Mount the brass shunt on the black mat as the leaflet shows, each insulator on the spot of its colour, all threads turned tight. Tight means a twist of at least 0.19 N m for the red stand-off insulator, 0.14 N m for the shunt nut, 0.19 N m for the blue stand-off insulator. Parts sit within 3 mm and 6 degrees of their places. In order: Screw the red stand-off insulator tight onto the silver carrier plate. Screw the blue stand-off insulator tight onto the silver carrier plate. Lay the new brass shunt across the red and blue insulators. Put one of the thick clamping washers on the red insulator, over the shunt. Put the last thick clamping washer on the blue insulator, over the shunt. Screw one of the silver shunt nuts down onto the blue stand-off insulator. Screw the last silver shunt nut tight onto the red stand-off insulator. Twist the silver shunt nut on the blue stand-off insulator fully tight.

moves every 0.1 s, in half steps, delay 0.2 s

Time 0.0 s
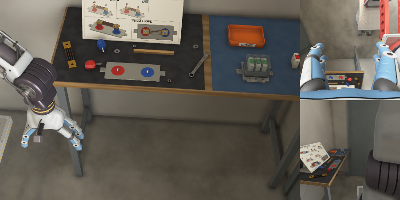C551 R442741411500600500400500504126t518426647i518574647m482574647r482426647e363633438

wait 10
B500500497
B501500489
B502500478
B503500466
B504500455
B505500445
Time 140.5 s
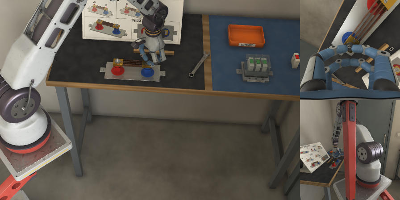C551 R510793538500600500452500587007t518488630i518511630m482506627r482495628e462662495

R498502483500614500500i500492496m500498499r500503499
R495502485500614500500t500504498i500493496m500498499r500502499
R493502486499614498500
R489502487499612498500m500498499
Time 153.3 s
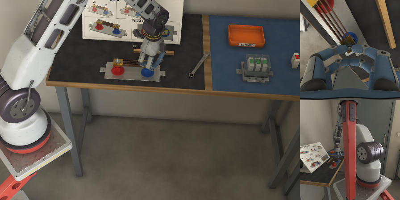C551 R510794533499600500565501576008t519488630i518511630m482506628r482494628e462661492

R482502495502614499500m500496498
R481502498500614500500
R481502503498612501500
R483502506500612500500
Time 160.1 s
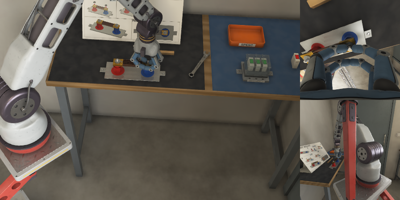C551 R505794531500600500594500467007t520488630i518512630m482505627r482495627e459658491

R491502518500610500500
R494502519500610500500
R498502519500610500500
R500502518500604500500
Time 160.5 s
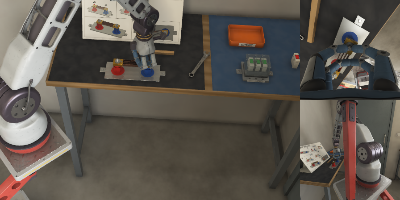C551 R502794534500600500534500406007t520488630i518512630m482505627r482495627e458658493

R504502516500596500500
R504502513500584500500
R505504511500568500500t499515490i501476483m500482487r500518487
R503504505500540500500t500505497i500491495m500493496r500507496
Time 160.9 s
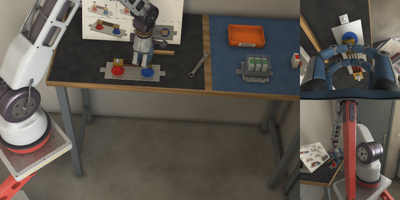C551 R502794537500600500464500407008t520488630i518512630m482505627r482495627e458659494

R501504502500516500500t500500499i500499500m500499500r500501500
Rt500499500i500500499m500501500r500499500
Rt500499500i500501500
Rt500499500i500501500m500501499r500499499
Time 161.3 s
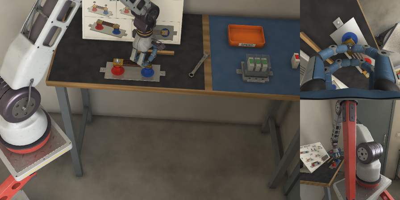C551 R503794538500600500443500418009t519487630i518512631m482506628r482494628e458660495

Rt500497500i500503500m500502499r500498499
Rt500494501i500506500m500507501r500493501
Rt500494501m500508502r500492502
Rt499497500i500502500m500507502r500493502
Rt499501500r500495502
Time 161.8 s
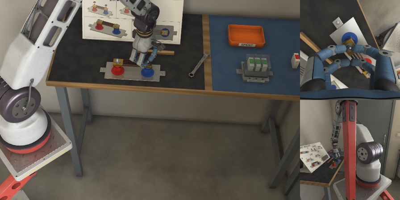C551 R503794538500600500443500418015t519484630i518515630m482509628r482491627e458660495

Rm500503501
hold
R500498500m500501501
R500496500
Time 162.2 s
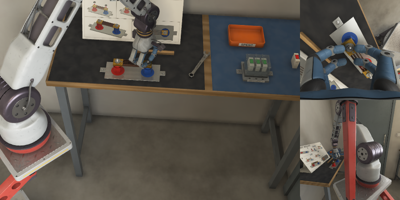C551 R503794538500600500443500418019t518482630i518517630m482516630r482483630e458660495

hold
hold
hold
R499484503500478500500t500499500i500502500m500502500r500498500
R496472511500452500500
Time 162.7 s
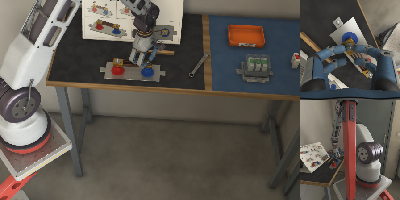C551 R503794538500600500443500418019t518482630i518517630m482517631r482483630e458660495

R487474533500426500500
R477488556500410500500
R469500569500400500500
R469508571500398500500
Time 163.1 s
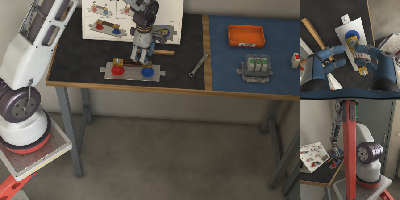C551 R502790541500600500470500405021t518482630i518519630m482519631r482481630e456658495

R471514572500398500500
R472518570501400502500
R474522560501408502500
R478524551500420500500
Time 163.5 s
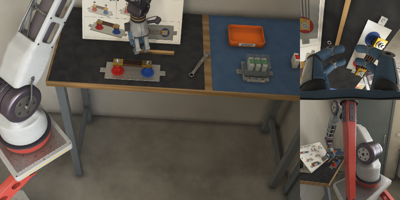C551 R496791556501600500540500408022t518481630i518519630m482519631r482481630e453662503

R484522539500436500500
R489518528500454500500
R494512514500474500500
hold
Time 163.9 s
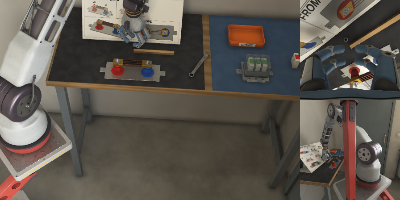C551 R491796567500600500584500445022t518481630i518519630m482519631r482481630e452667510

hold
hold
hold
R500494500498478501500
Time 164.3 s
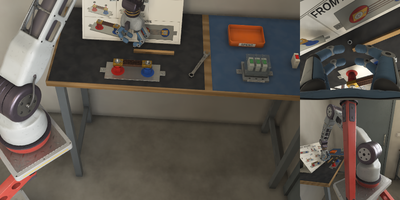C551 R490797569500600500590500456022t518481630i518519630m482519631r482481630e452669512

R500486500495454503500
R500476500492428502500
R500470500489410501500
R498466501488402499500
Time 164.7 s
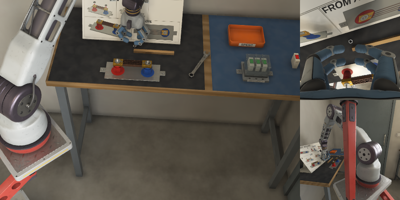C551 R490796569500600498595500470022t518481630i518519630m482519631r482481630e452669512

R499468503487400497500
R498468501487400496500
R500472500488400495500
R498478501491400491500
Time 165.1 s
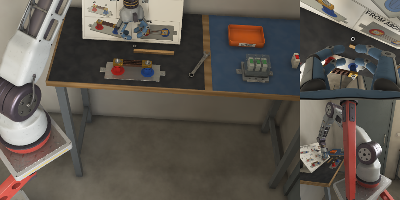C551 R490788569505599491590499544022t518481630i518519630m482519631r482481630e449667512

R499492503493400490500
R499508507495400489500
R500522509496400488500
R501528511498400487500
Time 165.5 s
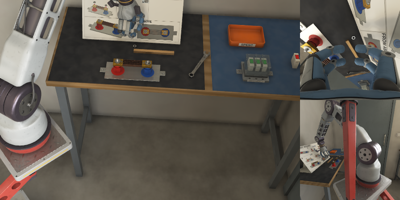C551 R491785569518598493539500592022t518481630i518519630m482519631r482481630e444663510

R503530510501400488500
R503530510504402489500
R504528509505406488500
R504520507504424491500
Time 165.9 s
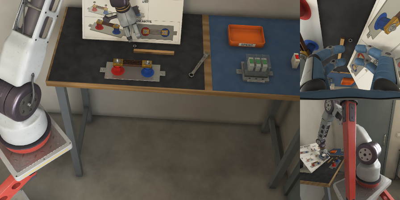C551 R491790571526596506477500597022t518481630i518519630m482519631r482481630e443662510

R503514505504446496500
R502512504504458498500
R502512504504462498500
R502510504503462496500
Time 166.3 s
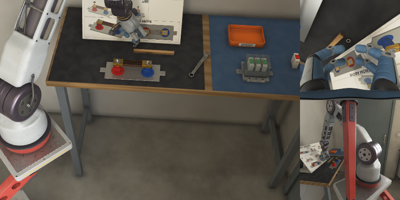C551 R492794573524594523430500572022t518481630i518519630m482519631r482481630e446662508

R504510503503462496500
R504512503504464498500
R504512503504464498500
R502510504504464498500
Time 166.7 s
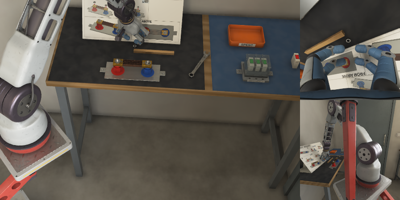C551 R492797574518593531414500550022t518481630i518519630m482519631r482481630e449663507

R503508505504464498500
R503510505506462499500
R503508505504466500500
R502504504502480499500
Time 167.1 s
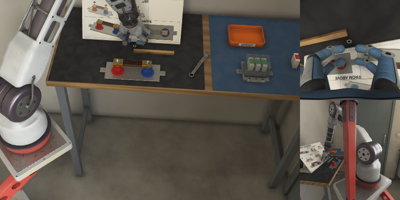C551 R493799575510592538403500524022t518481630i518519630m482519631r482481630e452665507

hold
hold
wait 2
R499514503
R500526504
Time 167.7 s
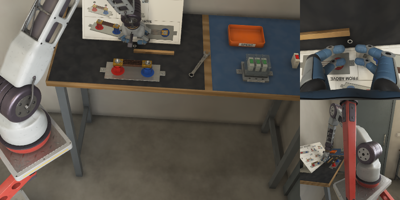C551 R493800576505592540401500512022t518481630i518519630m482519631r482481630e455666507

R500530504498500501500
R501522502
R501514502
R500510500
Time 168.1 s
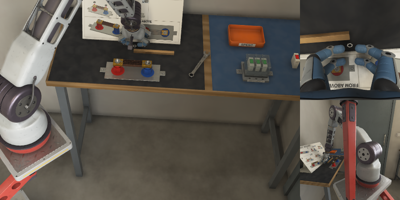C551 R493805577505592539401500512022t518481630i518519630m482519631r482481630e456669509

R500506500500500500500
R500504500
hold
R500502500t500502500i500498500m500499500r500501500
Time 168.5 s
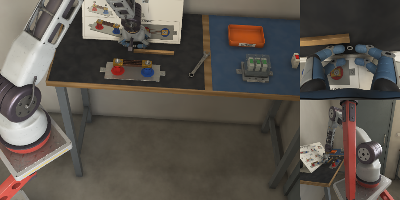C551 R493806577505592539401500512022t518481630i518519630m482519630r482481630e457670510

R500502500500500500500t500506500i500495500m500495500r500504500
Rt500505500
Rt500504500i500495500m500495500r500504500
Rt500502500i500495500m500495500r500505500
Rt500502500i500495500m500495500
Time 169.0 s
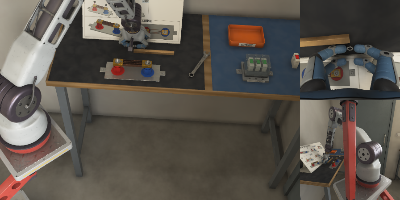C551 R493807577505592539401500512015t518485630i518517630m482517630r482483630e457671510

Rt500498500i500501500m500495500r500505500
Ri500501500m500495500r500505500
R500500500m500495500
Rm500495500r500505500
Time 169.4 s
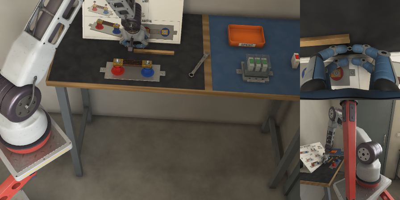C551 R493807577505592539401500512009t518487631i518513631m482511630r482488630e457671510

Rt500501500i500499500m500499500r500501500
Rt500504499i500495498m500497498r500503498
Rt500502500i500498500m500498500r500502500
Rm500499500r500501500
Rt500503499i500497498m500496498r500503498
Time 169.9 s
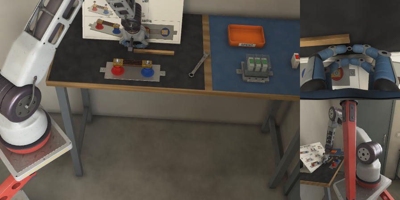C551 R493807577505592539401500512011t518486631i518513631m482506631r482492631e457671510

Rt500504498i500495497m500494496r500506496
hold
Rt500504498i500494498
hold
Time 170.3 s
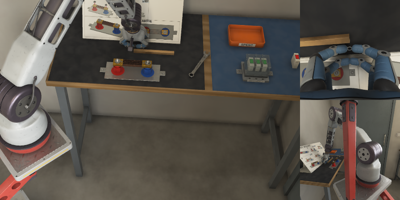C551 R493807577505592539401500512009t518487631i518512630m482505631r482493630e457671510

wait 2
R500498500
R500492500
R500486500
R497482495
